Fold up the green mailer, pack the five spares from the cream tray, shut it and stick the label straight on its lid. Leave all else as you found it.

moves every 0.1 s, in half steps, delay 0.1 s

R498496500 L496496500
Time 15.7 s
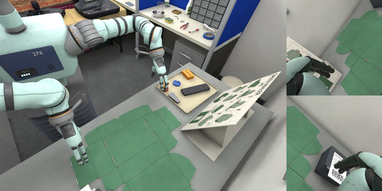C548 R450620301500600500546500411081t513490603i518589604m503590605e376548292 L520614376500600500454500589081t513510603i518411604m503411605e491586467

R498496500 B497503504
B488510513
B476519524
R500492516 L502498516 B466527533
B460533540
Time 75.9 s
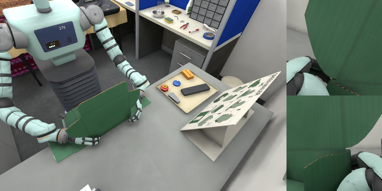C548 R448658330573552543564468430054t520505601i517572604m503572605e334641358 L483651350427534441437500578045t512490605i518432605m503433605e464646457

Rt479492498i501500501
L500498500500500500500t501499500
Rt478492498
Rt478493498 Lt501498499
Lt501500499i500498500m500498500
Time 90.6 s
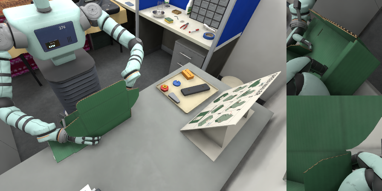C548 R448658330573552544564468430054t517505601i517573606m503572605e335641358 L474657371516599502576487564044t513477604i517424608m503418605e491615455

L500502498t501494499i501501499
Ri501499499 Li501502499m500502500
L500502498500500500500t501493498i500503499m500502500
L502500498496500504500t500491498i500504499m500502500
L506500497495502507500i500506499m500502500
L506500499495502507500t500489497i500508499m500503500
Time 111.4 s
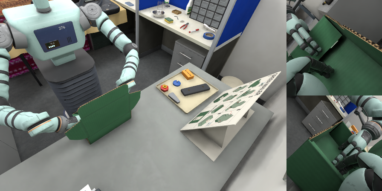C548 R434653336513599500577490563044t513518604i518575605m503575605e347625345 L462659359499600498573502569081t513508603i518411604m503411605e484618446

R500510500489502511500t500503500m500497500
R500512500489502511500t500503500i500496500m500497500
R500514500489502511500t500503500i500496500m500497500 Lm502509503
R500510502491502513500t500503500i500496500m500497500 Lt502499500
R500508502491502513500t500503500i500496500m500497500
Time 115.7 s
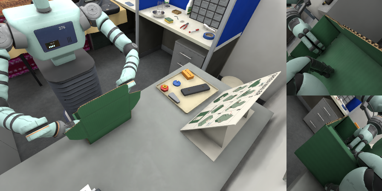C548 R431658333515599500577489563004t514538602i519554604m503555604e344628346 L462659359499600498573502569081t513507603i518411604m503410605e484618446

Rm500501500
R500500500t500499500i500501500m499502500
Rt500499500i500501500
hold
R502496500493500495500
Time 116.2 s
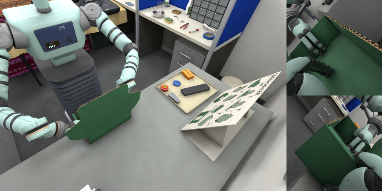C548 R431658333515599500577489563009t514536602i519557605m503558605e344628346 L462659359499600498573502569081t513507603i518411604m503410605e484618446

R504494500485500489500 Lm502508502
R506492499474500483500
R508490499465502475500e478534524
R510490499461502474500t499501499i500498499m500498499
R510490499459502472500i500497500m501497500 Lt501499500
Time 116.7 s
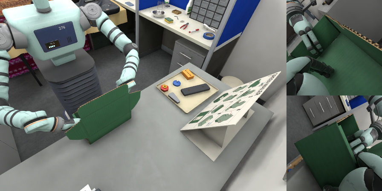C548 R433656332532591475576492565011t514534603i519556604m502557604e338634351 L462659359499600498573502569081t513507603i518411604m504410605e484618446

R510490499461502474500i500496500m501496500
R508492501468502479500t499503499i500496500
R506500499478500486500t499505499 L501514506m501508503
R504510502489500493500t499506498i500499500
R504520502496500496500
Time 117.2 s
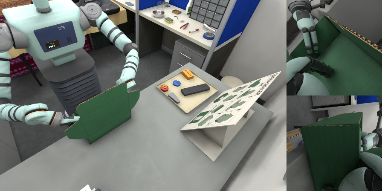C548 R435655331545576453576495565008t515532603i519552604m503553604e334641357 L462659359499600498573503569081t513507603i518411604m503410606e484618446

R504526500t498508497 Lm502508502
R502526500
Rt500509497
R504524498t501510497
Rt501511496
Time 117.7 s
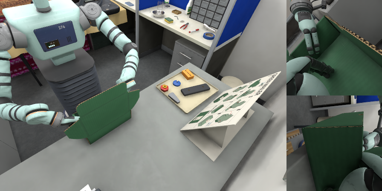C548 R435655331544577454576495565008t512532603i519552604m503553604e334641357 L462659359499600498572503569081t514507603i518411604m503410606e484618446

Rt502512496 Lm503508501
hold
Rt503513495
Rt503513495
Rt503514495
Lt500499500
Rt504515494 Lm503508502
R504524500
Rt504516494
Rt504516493
Rt504517493
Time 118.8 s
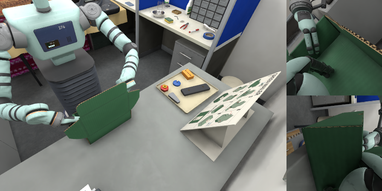C548 R435655331544577454576495564007t513533603i519552604m503553604e334641357 L462659359499600498572502569081t514507603i518411604m503410605e484618446

Lm504508502
R504522500t505517492 L500500504504504496500t499488503i500505501m501508501
R504516500t505518492 L500472504502506496500t499483502i500510501m501512500
R504510500 L502438500499508494500t499485502i500512501m498511500
R502506500 L500412500495508494500t500491500i500511500m499511500
R500504500i499497499m499497499 L505412512493508493500t500494500i500511500m499512500
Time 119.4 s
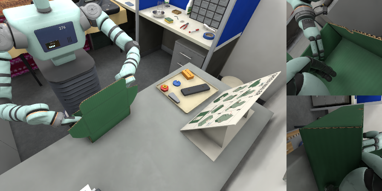C548 R436655331545577454576495565006t514537602i519554605m504556605e334641357 L462647359502600496576501565054t513490605i517424606m504424606e487612446

R500504500i499496499 L521428530489506489500t500495500i500511500m500512500
Rt504513493m499496498 L537454547482504486500t500494500i500511500m500512500
Ri499495499m500495498 L548486559480502484500t500497499i500503499m500502499
Ri499494498 L545516552485502487500t501481496i500512498m500507498e515530569
Rt503512494m500494498 L530542523491502493500t500499500i500503500m500502500
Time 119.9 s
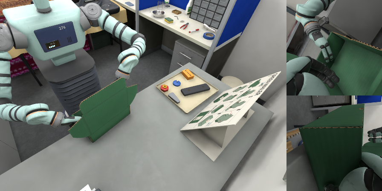C548 R436655331545576453575495566006t514537602i519554605m503556605e334641357 L473638371515597481578500562031t513481604i517438605m503437605e495611461

Ri499493498 L514554501t500494499i500505500m500504500
Rm501493497 L505548493t500506501i500498501m500500501
Rt503512494m501493497 L502534496t500504500
Ri500493498m501493497 L500516500t500505500
Lt500502501
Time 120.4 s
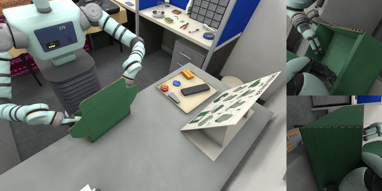C548 R436655331545576453575495566005t514536602i519553605m503555605e334641357 L475649370516597480578500562030t513482604i517440606m503440605e493617463

Rt503512494i499492497m500493497 L498498500
Rm500492497 Lt500499500
hold
hold
L500498502
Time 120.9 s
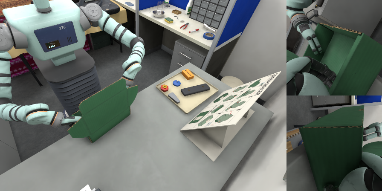C548 R436655331546576453575495566005t514536602i519553604m503554604e334641357 L475649370516597480578500562030t513482604i517440606m503440605e493617463

hold
Rt502513494i499492498 L500498502
Rm501492497
hold
Rt501505499i499495499m501496499 Lt500498500i500503500m500503500
Rt501512495i499490497m500495498 Lt500495500i500506500m500505500
Rt503523488i498483493m500491496 Li500506500m500506500
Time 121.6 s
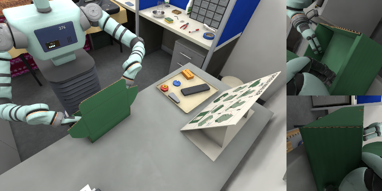C548 R436655331546576454575495566006t514535603i518552605m504554605e334641357 L475649370516597480578500562027t513481604i517441606m503441605e493617463

Rt504528484i498480491m500490496 Lt500496500i500506500m500506500
Rm501489496 Lt500496500i500506500m500506500
Ri499480491 Lt500496500i500506500m500506500
Lt500501500i500506500m500506500
Rt504528483m500489495 Li500507500m500506500
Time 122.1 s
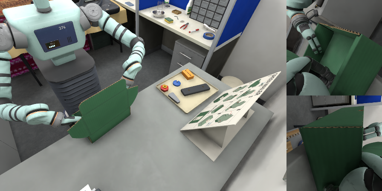C548 R436655331546576453575495566004t514536603i521551605m504553605e334641357 L475649370516597480578500562013t513476605i517451606m503450606e493617463

Li500507500m500506500
Lt500496499i500504498m500502499
Lt501484496i499509495m500504497
Lt503472490i499517491m501507495
R500506500 L500498502t504465483i498523487m501510494
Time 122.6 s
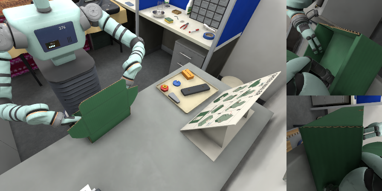C548 R436655331546576453575495566004t514536603i522551605m504553605e334641358 L475649370516597480578500562005t513475604i517457605m503457604e493617463

R514506503e521506506 L514498503500498500500
R534506503498498500500e539506504 L532496503i499523487
R559506504 L555498507m498510495
R575506507498498500500 L571498509500498500500
R581506508498498500500 L577498510
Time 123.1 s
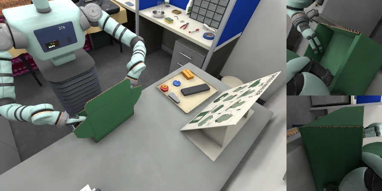C548 R445655331546576454575495566004t514535603i522550605m504552605e345640357 L484649371516597480578500563003t514473604i517457605m506457604e494616465

R577506508498498500500t505529482m500490495 L573498511500498500500
R561506506498498500500 L557498508500498498500
R545506504 L541496506500498498500
R524506502 L521496504
L506498501
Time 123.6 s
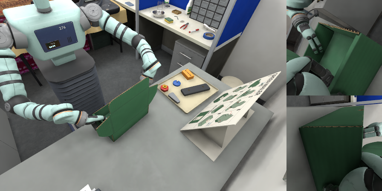C548 R462655333547576454574495567004t515535603i522550605m503552605e358637358 L501649373516597480577500564003t514473604i517457605m506457604e495614465

hold
hold
Rt504524487i495483493m500492497 Lt502473489i498519490m499509495
Rt501510496i498494498m500497499 Lt501489497i500508497m499503498
Rt500499500i501500500m500501500 Lt500501500i500499500m499500500
Rt500499500i502501500 Lm499499500
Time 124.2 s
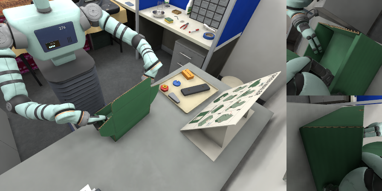C548 R462655333547576454574495567005t514535603i520551605m503553605e359637358 L501649373517597480576500564005t514474604i519456606m506457604e495614465

Rt500499500i501501500m500502500 Lt500501500i499498500m500498500
R500504500t500498500i501502500m500502500 Lt500502500i499498500m501498500
Rt500494500i501505500m500505500 Lt500504500i500494500m501494500
Rt499485501i498509500m500508500 Lt499509500i500486499m500487500
Rt499487501i497507500m500505500 L498496500t499513500i500485500m500487500
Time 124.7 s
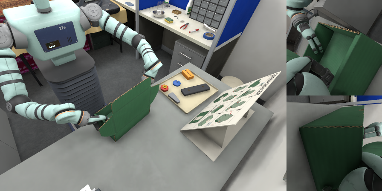C548 R462655333547576454574495567015t514529603i523556605m503557605e359637358 L501649373517597480576500564014t514478604i517451606m506451605e495614465

Ri497503500m500502500 Lt499516500i500481500m499483501
Ri497500500 Lt500517500i500481500m499485501
Lt500516500i500482500m498480500
Lt500509500
hold
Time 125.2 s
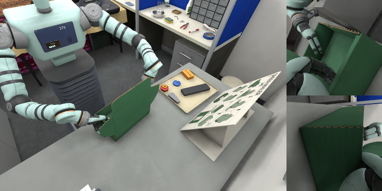C548 R462655333547576454574495567030t513518604i518560605m503561605e359637358 L501649373517597480576500564065t513501605i518422606m505425606e495614465

Lm499497500
hold
R498502502 L496496502
R491488509502496502500 L489484511494498497500
R482466518507494507500 L478470524485494491500
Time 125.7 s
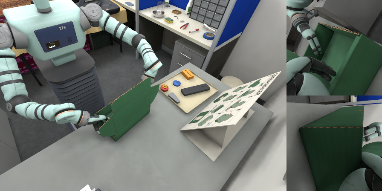C548 R462654333547577456573495568030t513518604i518560605m503561605e358637357 L500648374518596478576500565071t513503605i518420606m503419605e496614467

R469442529513494511500 L470456541477488488500
R458428538519494512500e489474473 L470448557473482489500
R441434534527504513500e475478474 L490464565482468498500
R426452522537516512500 L521488566495454513500
R420476508543528508500 L538506560504450520500
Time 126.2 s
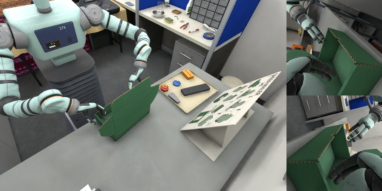C548 R448639342538588473576488564030t513518604i518560605m503561605e350631350 L498639389529591470556510582071t513503605i518420606m503419605e498614491

R419500496545538506500 L548514555508450523500
R417510492545542504500 L550516555509450525500e496492543
R415510493545542504500 L550518555510450523500e496490539
R415510493545542504500 L550518557510448523500e495488535
R417512492545542504500 L548516557510450523500
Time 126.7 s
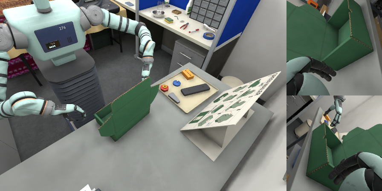C548 R425641341529596499593472522030t513518604i518560605m503561605e327636353 L512644405516598489508510599071t513503605i518419606m503419605e497610505

R417512492545542504500e423510530 L548516553510452521500
R417512492545542504500e423508534 L545516548508456519500
R417512492545542506500e421502536 L534512539506464516500
R415512493543542506500e423496538 L525506530505474512500
R415514494543544504500 L514500517503486506500
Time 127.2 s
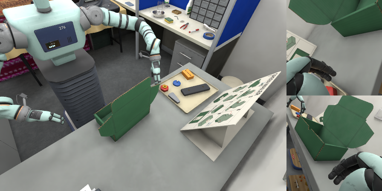C548 R402645340531591526593476471030t513518604i518560605m503561605e305637363 L522649418501600499470501595071t513503605i518419606m503419605e496606511

R417514494543542504500
R419512494541540504500 L498498500
R423512494538538502500
R437510496530530503500
R456506498522522502500e473494527
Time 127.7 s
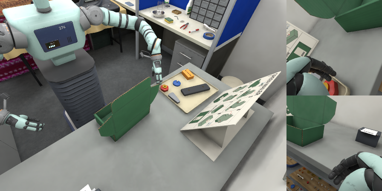C548 R382648339543579544575496434030t513518604i518560605m503561605e287633375 L523649418500600499468501595071t513503605i518419606m503419605e496606511

R476502500512512501500
hold
hold
R500498500
hold
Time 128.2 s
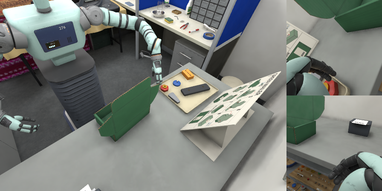C548 R379649339545577546572500430030t513518604i518560605m503561605e285633378 L523649418500600500468501595071t513503605i518419606m503419605e496606511

hold
R498496502 L498496502
R496496502
L498496502
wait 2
R498496502 L498496502
R498486502e484464485 L498486502e502482498
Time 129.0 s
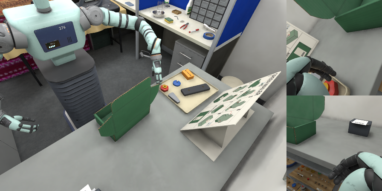C548 R379648339545577546572500430030t513518604i518560605m503561605e284632378 L523649418500600500468501595071t513503605i518419606m503419605e496606511

R498470502e471418475 L498468502e502458498
R498454502e471394473 L498452502e500442498
R496446502e477392474 L496446502e498440498
R496448502e484402478 L498448502e498446496
R500456500e490416483 L500456502e498452496
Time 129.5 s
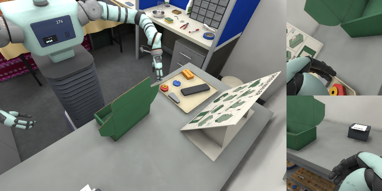C548 R378638339545577546572500430030t513518604i518560605m503561605e277606371 L522638418500600499469501595071t513503605i518419606m503419605e496591511

R502462500e494422484 L500464500e496456496
R500470500e499432488 L500472500e495462494
Re499452490 Le497478494
L498498502
hold
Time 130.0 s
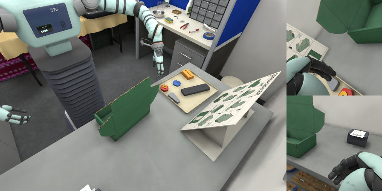C548 R378631339545577546572500430030t513518604i518560605m503561605e277591368 L523631418500600500469500595071t513503605i518420606m503419605e495583511

R500496500
hold
hold
B504503500
B512510500
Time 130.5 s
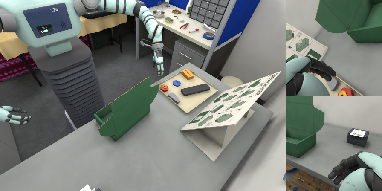C548 R379631339545577546572500430030t513518604i518560605m503561605e277591368 L523631418500600500468501595071t513503605i518419606m503419605e496583511

B521518500
B530525500
B538530501
B544535501
B547538500
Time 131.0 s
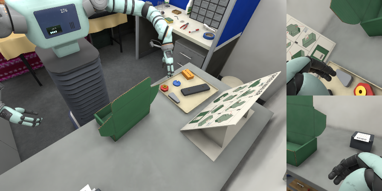C548 R399631335545577546572500430030t513518604i518560605m503561605e300591363 L543631415500600499468501595071t513503605i518420606m503419605e518583507

B548538500
B547537501
B543535501
B538531500
R494496503500500500500 B531524500
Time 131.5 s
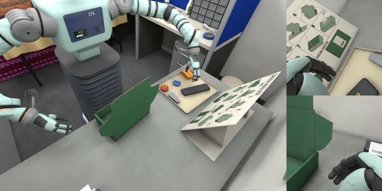C548 R432631329544577546572500430030t513518604i518560605m503561605e331591357 L575632409500600500468500595071t513503605i518419606m503419605e549583501

B522517500
B512510500
hold
hold
hold
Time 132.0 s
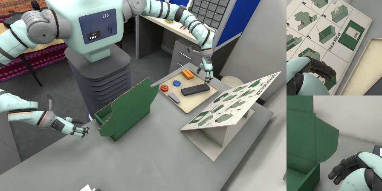C548 R441631327544577546572500430030t513518604i518560605m503561605e339590356 L585631407500600500468501595071t513503605i518420606m503419605e557583500

hold
hold
hold
hold
hold
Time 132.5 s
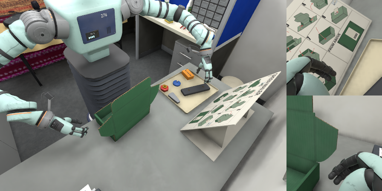C548 R441631327544577546572500431030t513518604i518560605m503561605e339591355 L585631406500600500468500595071t513503605i518419606m503419605e557583499

hold
hold
L500522500
L500546502
L498554502
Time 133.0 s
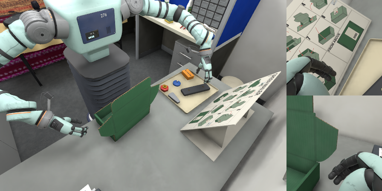C548 R441631327544577546572500430030t513518604i518560605m503561605e339591355 L585635407500600500468500595071t513503605i518419606m503419605e556586499

L498558504
L498558504500500500500
L498552502
L498544500
L498534500
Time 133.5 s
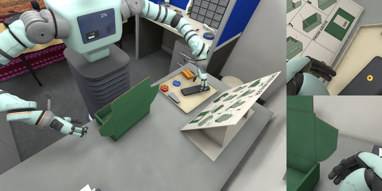C548 R441631327544577546572500430030t513518604i518560605m503561605e339591355 L585651407500600500468500595071t513503605i518419606m503419605e554595497

L500528502
L498522502
L498512502
hold
hold
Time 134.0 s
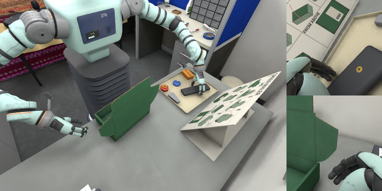C548 R441631327544577546572500430030t513518604i518560605m503561605e339591355 L585658407500600500468500595071t513503605i518419606m503419605e553598496

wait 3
L500496500
hold
L500496502
L500496502
hold
Lt500498500i500502500m500502500
